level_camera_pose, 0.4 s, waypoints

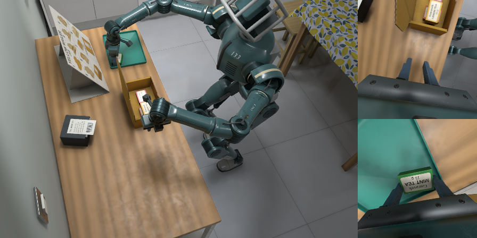R -261 1299 1241, -1 100 0, -1 0 -100, 74. L -35 1139 708, -12 97 23, 94 4 33, 30. Base. Camera 2120, 5 83 55, 100 -6 0
R435825560499600500499500400074 L491785427488597523594504533030 B500500500

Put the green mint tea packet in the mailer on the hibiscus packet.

R436817559499600500501500400069
